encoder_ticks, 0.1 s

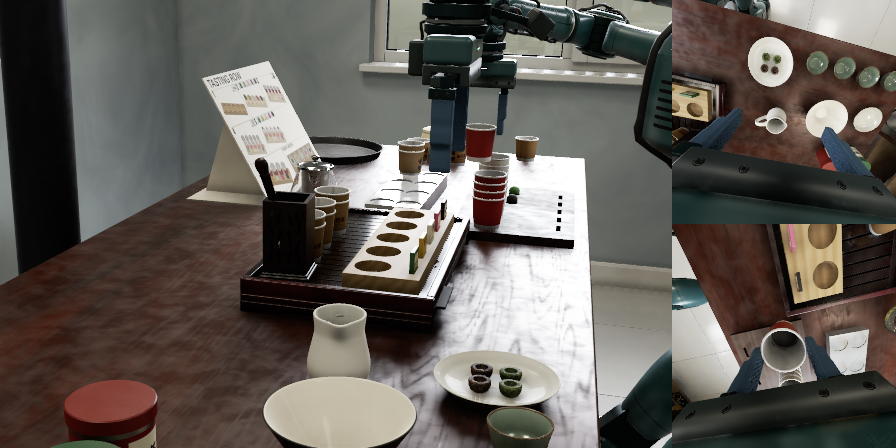R joints 99 62 -87 113 -81 99 -39, 410 -275 220, -1 -1 -100, 100 0 -1, 58. L joints -18 114 32 106 115 -95 27, 381 387 301, 0 0 -100, 0 100 0, 110. Torso joints 337. Base. Camera 265 1299 476, 24 -93 -27, -97 -26 2
3178,2751,1061,3329,1121,3179,1610,58,1847,3346,2408,3254,3361,970,2359,110,337,0,0,2048

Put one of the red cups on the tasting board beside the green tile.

3179,2648,1059,3296,1127,3167,1680,56,1847,3346,2408,3254,3361,970,2359,110,336,0,0,2048
